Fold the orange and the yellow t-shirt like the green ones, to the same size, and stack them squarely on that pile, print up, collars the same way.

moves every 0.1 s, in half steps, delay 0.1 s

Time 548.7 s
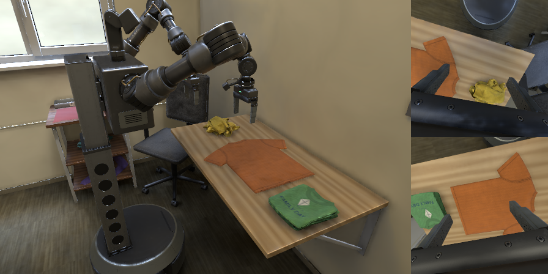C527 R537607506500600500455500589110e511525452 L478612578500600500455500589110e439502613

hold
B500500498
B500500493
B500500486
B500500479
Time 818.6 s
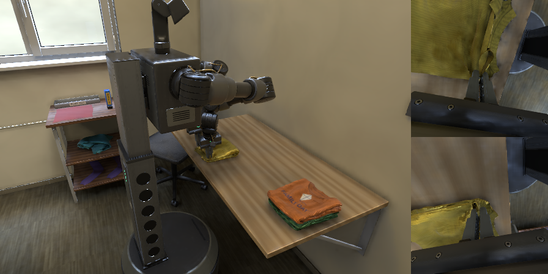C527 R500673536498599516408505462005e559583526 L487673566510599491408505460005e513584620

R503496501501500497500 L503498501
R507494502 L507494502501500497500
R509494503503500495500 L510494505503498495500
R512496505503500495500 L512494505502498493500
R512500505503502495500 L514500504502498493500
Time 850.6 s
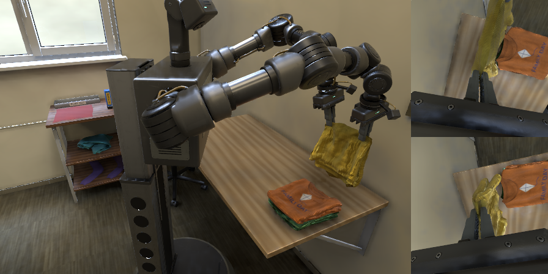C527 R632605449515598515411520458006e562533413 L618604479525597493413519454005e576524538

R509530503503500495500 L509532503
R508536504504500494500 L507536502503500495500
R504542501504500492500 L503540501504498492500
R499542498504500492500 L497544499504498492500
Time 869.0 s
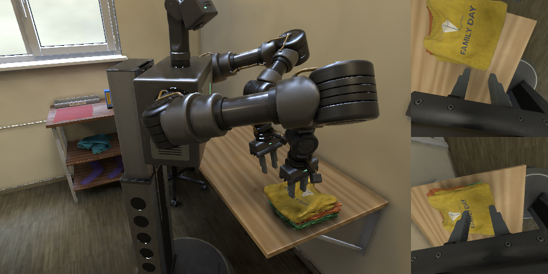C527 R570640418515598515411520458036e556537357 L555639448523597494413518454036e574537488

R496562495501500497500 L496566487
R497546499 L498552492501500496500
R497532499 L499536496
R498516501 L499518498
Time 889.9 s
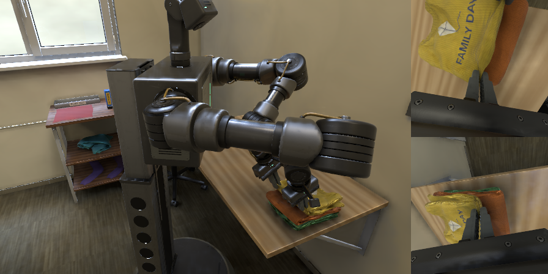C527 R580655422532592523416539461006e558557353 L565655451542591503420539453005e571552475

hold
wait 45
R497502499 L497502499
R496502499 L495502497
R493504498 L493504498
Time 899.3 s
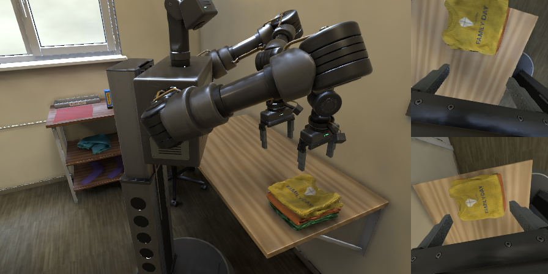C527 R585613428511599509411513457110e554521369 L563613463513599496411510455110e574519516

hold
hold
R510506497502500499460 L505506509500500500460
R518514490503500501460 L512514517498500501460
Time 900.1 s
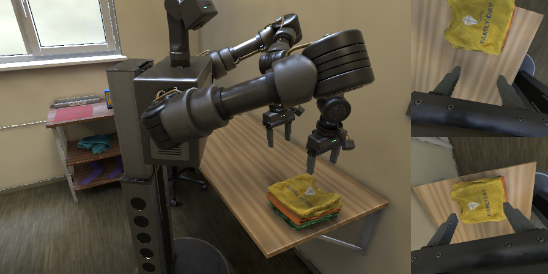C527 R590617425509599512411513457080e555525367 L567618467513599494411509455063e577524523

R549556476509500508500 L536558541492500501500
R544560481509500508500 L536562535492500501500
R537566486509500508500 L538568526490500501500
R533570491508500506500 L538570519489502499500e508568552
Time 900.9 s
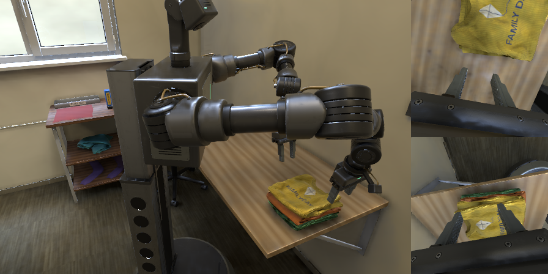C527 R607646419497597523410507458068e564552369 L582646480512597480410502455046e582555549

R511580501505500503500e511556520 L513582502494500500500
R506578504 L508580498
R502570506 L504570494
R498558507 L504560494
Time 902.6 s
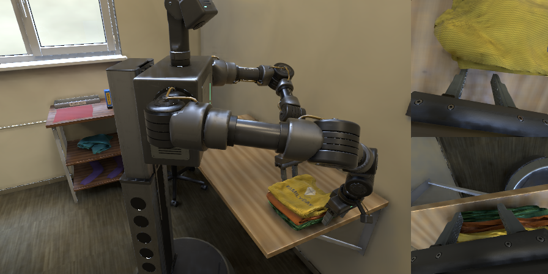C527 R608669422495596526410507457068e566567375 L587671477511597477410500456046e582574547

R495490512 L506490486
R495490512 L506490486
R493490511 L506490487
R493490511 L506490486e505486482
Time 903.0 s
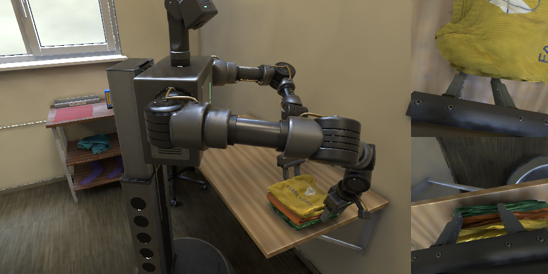C527 R606667425495596526410507458068e566566375 L588668474511597477410500456046e583572544

R495492510 L506490487
R497494509 L505492490
R497496505 L503496495
hold
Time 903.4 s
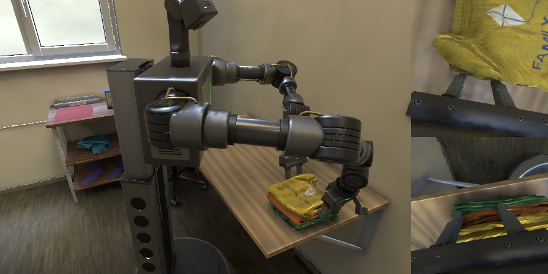C527 R605665426495596526410507458068e566565375 L589667471511597477410500456046e584570542

hold
hold
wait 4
R503496495 L498498507
R506494487 L494494513
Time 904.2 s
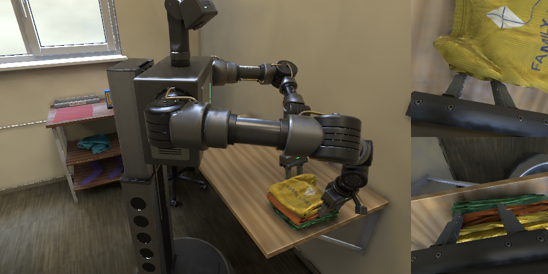C527 R605665427495596526410507457068e566565375 L589667471511597477410500456046e584570541

R508488480 L490488520
R508484480 L488484523
R507478481 L490480520
R505474484498500501500 L490474516503500501500
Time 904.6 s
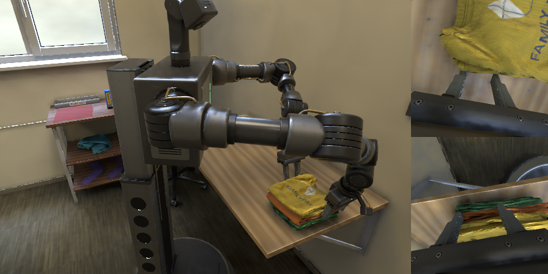C527 R607662423495596526410507457068e566563373 L587664476512597477410500456046e583568546

R505468488 L492468513
R502466493497500499500 L492466509
R500470494 L491470505
R499476498 L495476504
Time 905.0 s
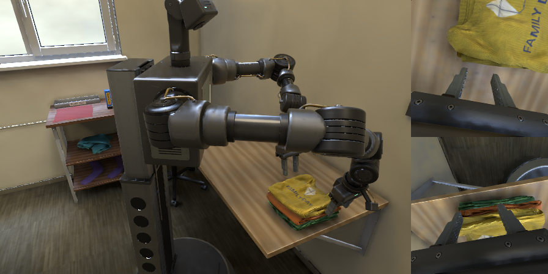C527 R608656420496597525410507457068e565558371 L585657478511597478410500455046e583563548

R499488498 L498488501
hold
hold
R500500500
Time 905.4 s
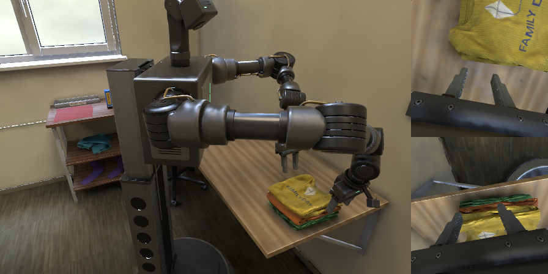C527 R608654420495597525410507457068e565557371 L585656478511597478410500456046e583562548

hold
hold
R497486499499500498540e497482499 L496488499502500499540
R495472497497500497540 L491472497504500501540
R489450497496500495540 L486452494506500500540
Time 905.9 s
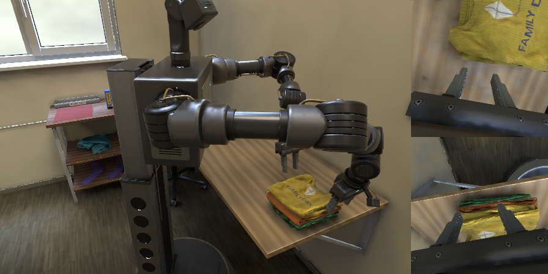C527 R608652420496597524410507457068e565555371 L585654478511597478410500455046e583561548

R483436499494500496540 L480438492508500499540
R480426502494500494527 L476428491508500498540
R476424504494502494500 L474424490510498497534e497422463
R473424507493502492500 L473424488510498499500e493418458
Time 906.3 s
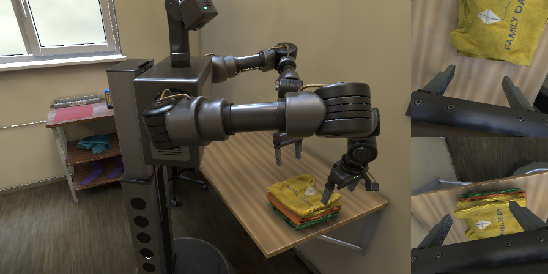C527 R604640420500598521410509457110e562546368 L581642476512598483411503455098e583551543

R471426509491500492500 L474424483510500499500
R467430515491500492500 L474426477508500499500
R462432521492500494500 L477428474508500499500
R462438525492500494500e483442518 L479432469508500499500
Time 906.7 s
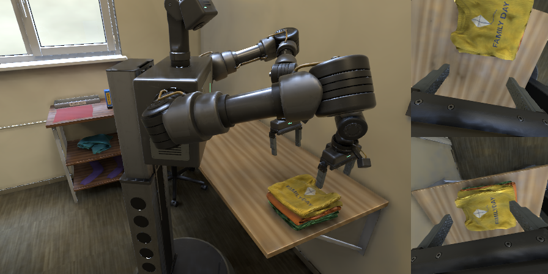C527 R598625422507599515410512457110e559533366 L575626472513599490411507455110e581535534

R462446527492500494500 L481438468508500499500
R468458525494500496500 L484452471506498498500
R476470518495500497500 L489468480504498499500
R490486507 L496484489
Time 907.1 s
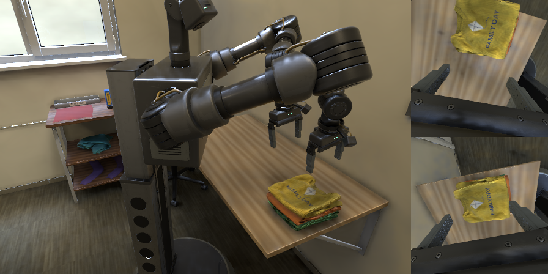C527 R591614427511599510411514457110e555523370 L572614466514599494411510455110e577524525

R497496503
hold
hold
hold
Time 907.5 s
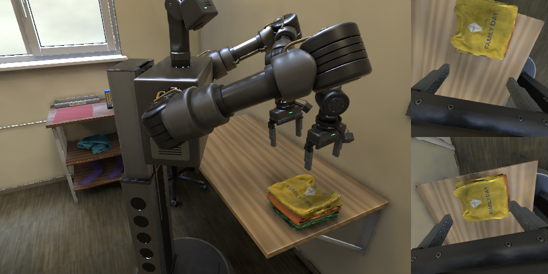C527 R590613428511599509411513457110e555521371 L572613465514599495411510455110e576522523

R508512499500500500460 L504512505501502502460
R519526500499500503460 L512528511499502504460
R531544498498500507460 L523548518497500505460
R539558498499500509500 L531560524496500508460
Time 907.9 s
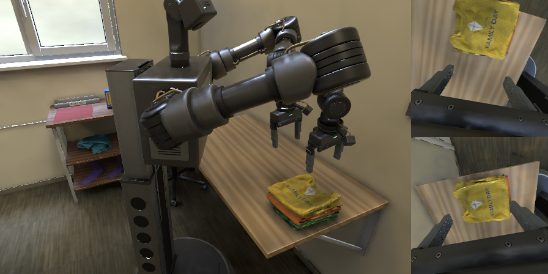C527 R593618428508599509411511457110e557525373 L574618467512599494411508455082e579527526

R544568499499500511500 L534572527495500510460e520558542
R544574499497498511500 L535578524495502510473e520568542
R541574497497498511500 L532578521495502510500e517568541
R537572498497500509460 L527576519495502510500
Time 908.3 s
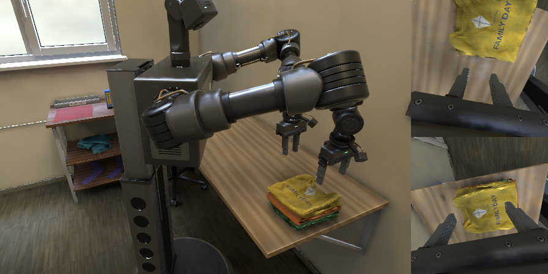C527 R602632428500600507410503456080e563537381 L581634472504599491410500456040e583541534

R534570500497500509460 L526572517495500510500
R530568501498500507500 L525570511496500508500
R526566502498500507500 L523568507498500507500
R524560503499500504500 L520564502497502505500
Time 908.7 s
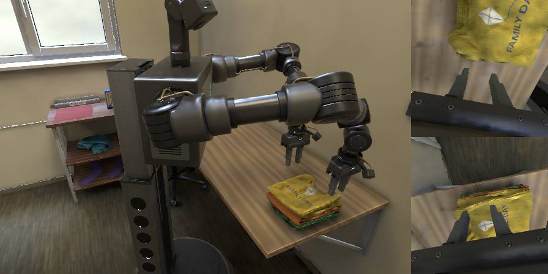C527 R608645428494600506410497456040e566546388 L585647475499599489410494456040e584550538

R518554503499498504500 L515556500499500504500
R509546501499500504500 L508548499499500504500
R503536501499500503500 L505536496
R499526503 L503528495
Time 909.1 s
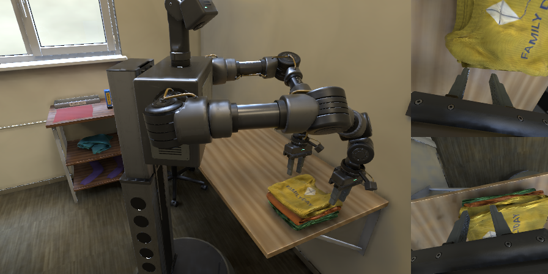C527 R611656428490599505411493456040e568557396 L588658475495599488410490457040e585560537

R497516505 L503518491
R496510506 L505510488500500500500
R496506508 L505506488
L503502491
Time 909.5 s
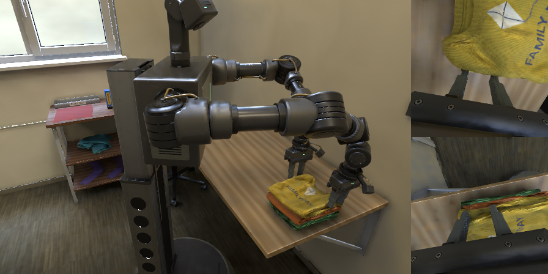C527 R610659429490599505411493455040e568560398 L589662472494599488410490457040e585563534

R499500504 L503500495
hold
hold
hold
R498506501 L500504500
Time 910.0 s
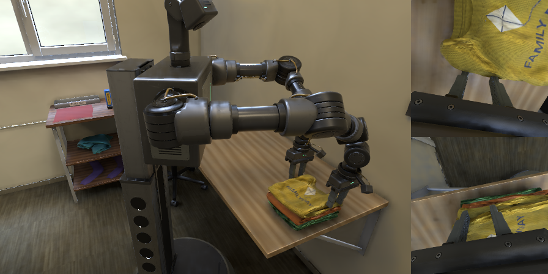C527 R610659430490599505411493455040e568560398 L590662472494599488410490457040e585563533

R498512501 L500510500
R500518500e501522502 L500516500
R500518500e500526500 L502516499
R498518501e500526500 L501516497
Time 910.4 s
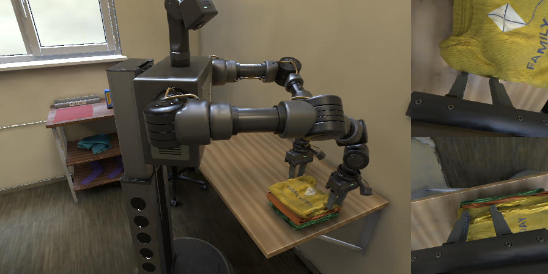C527 R610662430490599505411493455040e568564398 L590664472494599488410490457040e585565533

R500514500 L501512497
R498510501 L499508498
L501504497
R499502504 L501502496
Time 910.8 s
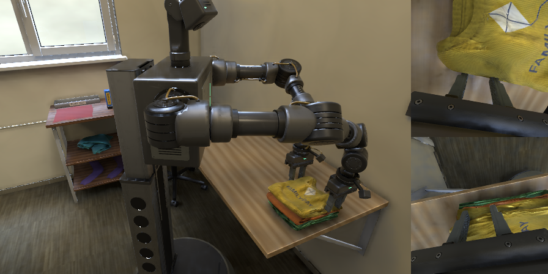C527 R610664430490599505411493455040e568566398 L590666472495599488410490457040e585566533

R499502504 L502502493
R498500507 L503502491
R496500508 L503502491
R495500510 L505502490
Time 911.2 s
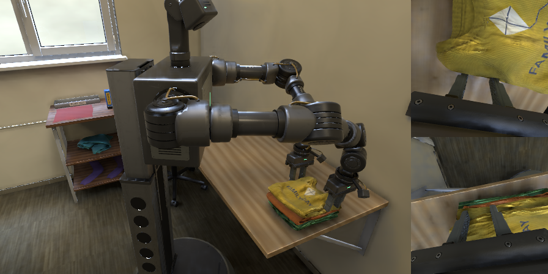C527 R609664431490599505411493455040e568566399 L590666470495599488410490457040e585567531

R495500510 L505502488
R494500513 L506502486
R494500513 L506502486
R495502510 L506502487
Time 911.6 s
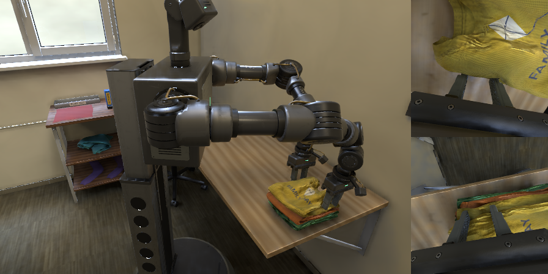C527 R608664433490599505411493455040e568566399 L591666469495599488410490457040e586567530

R497502509 L505502488
hold
R499500503
hold
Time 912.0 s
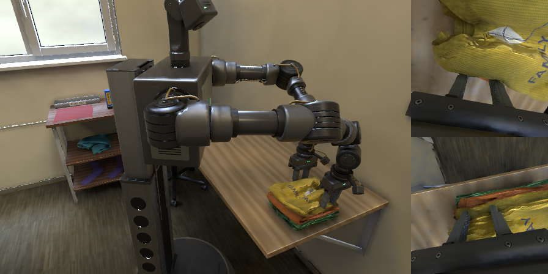C527 R607664435490599505411493455040e568566400 L592666467495599488410490457040e586567528

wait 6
R500500500
R500494500 L501496497e501490496
R500488500 L499488498
R500480500 L500480500
R499474498 L499474503
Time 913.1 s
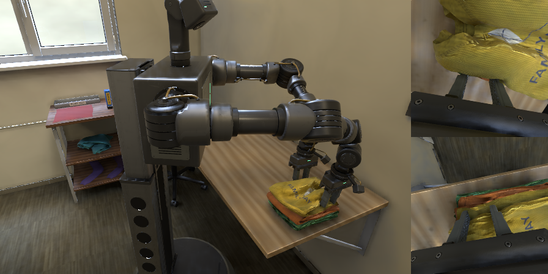C527 R608662435490599505411493455040e568565400 L592664467495599488410490457040e586565528

R503472495 L498472507
R503474491 L495474510501500497500
R506476487501500497500 L490476516
R508478485 L491476518501500497500
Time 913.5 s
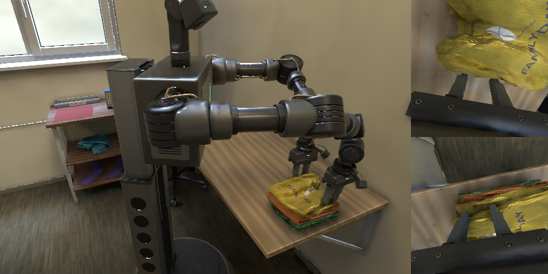C527 R608657434490599505411494455040e568562398 L591659468495599488410491457040e586562529

R505478484501500497500 L491476518
R505476484 L488476516
R504474486 L488476514502500499500
R504476486502500499500 L490476514501500497500
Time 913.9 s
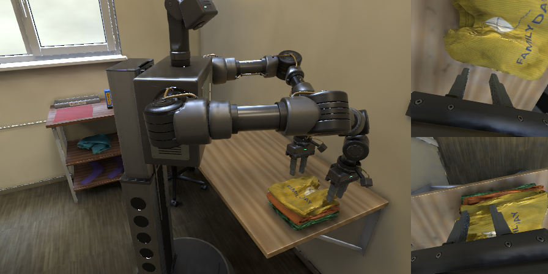C527 R609653431492600506411495455040e568558394 L589654472496599489410492457040e585558533

R503480489 L491480511
R501484491 L492486507
R499492496499500498500 L495492504
hold
